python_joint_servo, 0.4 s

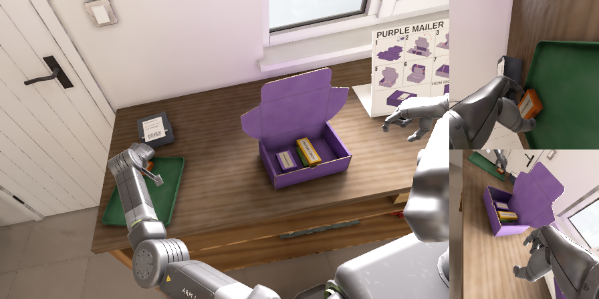R joints 51 95 -37 129 97 -48 -1, 404 -299 146, 11 7 -99, 79 60 13, 33, tips 15 14 124, 15 80 125, 6 44 74, -10 40 66, -21 39 60. L joints 72 38 -41 44 65 -50 -63, 735 455 30, 36 40 -84, -73 68 1, 41, tips 15 -9 124, 15 -86 126, 7 -43 74, -10 -40 66, -21 -39 59. Torso joints 196. Base. Camera 37 274 770, 65 -12 -75, -33 -93 -14
right.servo_j([0.885, 1.657, -0.637, 2.259, 1.686, -0.831, -0.012])
right.gripper.move(0.033)
right.move_thumb(0.015, 0.014, 0.124)
right.move_index(0.015, 0.080, 0.125)
right.move_middle(0.006, 0.044, 0.074)
right.move_ring(-0.010, 0.040, 0.066)
right.move_little(-0.021, 0.039, 0.060)
left.servo_j([1.257, 0.671, -0.709, 0.776, 1.128, -0.870, -1.095])
left.gripper.move(0.041)
left.move_thumb(0.015, -0.009, 0.124)
left.move_index(0.015, -0.086, 0.126)
left.move_middle(0.007, -0.043, 0.074)
left.move_ring(-0.010, -0.040, 0.066)
left.move_little(-0.021, -0.039, 0.059)
torso.move(0.196)
base.move(0.000, 0.000, 0.000)

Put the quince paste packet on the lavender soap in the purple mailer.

right.move_thumb(0.015, 0.014, 0.125)
left.servo_j([1.246, 0.664, -0.705, 0.760, 1.132, -0.853, -1.110])
left.gripper.move(0.034)
left.move_thumb(0.015, -0.013, 0.124)
left.move_index(0.015, -0.081, 0.126)
left.move_middle(0.006, -0.044, 0.074)
